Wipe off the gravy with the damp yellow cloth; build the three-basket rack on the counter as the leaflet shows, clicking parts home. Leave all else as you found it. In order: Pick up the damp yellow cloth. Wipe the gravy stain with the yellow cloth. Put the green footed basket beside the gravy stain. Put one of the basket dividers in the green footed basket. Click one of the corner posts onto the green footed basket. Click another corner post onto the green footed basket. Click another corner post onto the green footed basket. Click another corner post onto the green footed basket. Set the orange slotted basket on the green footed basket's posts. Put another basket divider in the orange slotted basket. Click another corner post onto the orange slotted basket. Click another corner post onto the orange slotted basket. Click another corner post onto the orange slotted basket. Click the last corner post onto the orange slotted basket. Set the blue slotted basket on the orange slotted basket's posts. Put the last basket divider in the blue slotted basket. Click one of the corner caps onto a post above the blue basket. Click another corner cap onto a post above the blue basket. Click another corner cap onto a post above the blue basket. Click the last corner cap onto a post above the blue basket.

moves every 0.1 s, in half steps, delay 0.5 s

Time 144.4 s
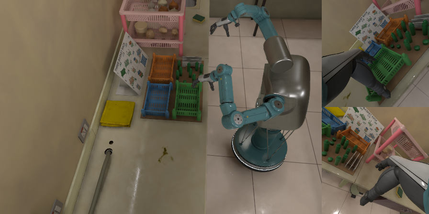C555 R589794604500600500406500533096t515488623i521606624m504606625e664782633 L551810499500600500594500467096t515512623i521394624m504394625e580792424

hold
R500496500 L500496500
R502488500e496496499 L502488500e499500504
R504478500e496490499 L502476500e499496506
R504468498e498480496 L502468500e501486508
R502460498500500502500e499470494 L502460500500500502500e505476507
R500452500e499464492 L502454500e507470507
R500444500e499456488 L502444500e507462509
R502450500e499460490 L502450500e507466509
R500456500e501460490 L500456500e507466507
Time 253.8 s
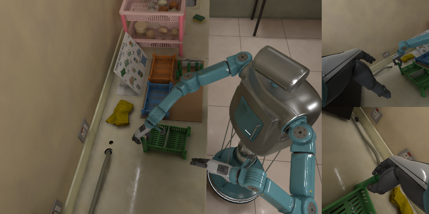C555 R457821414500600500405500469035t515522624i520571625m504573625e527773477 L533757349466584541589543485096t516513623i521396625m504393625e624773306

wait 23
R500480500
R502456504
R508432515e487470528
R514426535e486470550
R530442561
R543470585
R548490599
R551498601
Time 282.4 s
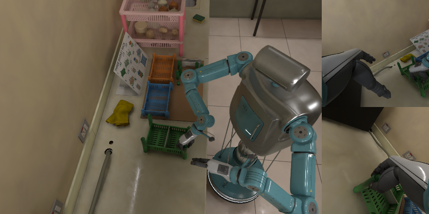C555 R516821401495600496405495469016t513530623i521561625m503561625e526772482 L533757349466584541589543485096t516513623i521396625m504393625e624773306

Rt500498500i500502500m500502500
Rt500495500i500506500m500506500
Rt501493501i500510500m501510500
Rt502496501i500508500m501507500
Ri500503500
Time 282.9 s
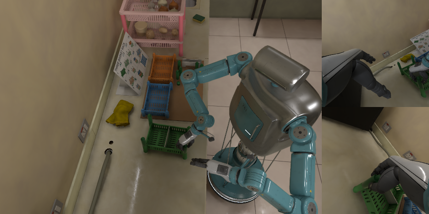C555 R516820401496600497405496469020t513528624i521563626m503563625e526772482 L533757348466584541589543485096t516513623i521396625m504393625e624773306

Rt501500500
hold
hold
hold
hold
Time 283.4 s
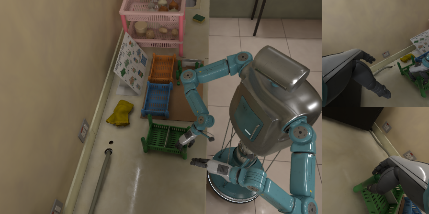C555 R516821401496600497405496469035t515522624i521572626m504573625e526772482 L533757349466584541589543485096t516513623i521396625m504393625e624773306

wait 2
R500480500
R499458504
R493442525
R484442552
R478460579e492470582
R472482600
R473494608
R477498610
R481502609502500498500
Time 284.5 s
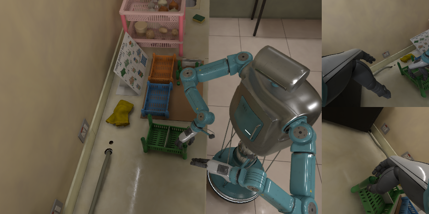C555 R515813403496600497405496469035t515522624i521572626m504573625e525769484 L533757348466584541589543485096t516513623i521396625m504393625e624773306

R483504611e542486610
R487506610e552482609
R490506612e563484605
R494506612e573482602
R498508611e580478593
